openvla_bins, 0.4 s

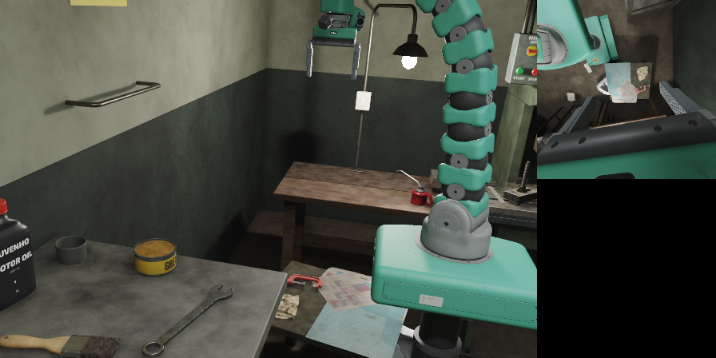R 170 -286 1344, -5 94 33, -97 -12 20, 110. Camera 1526, 5 -94 -33

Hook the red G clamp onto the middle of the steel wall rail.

126 154 137 128 128 128 255
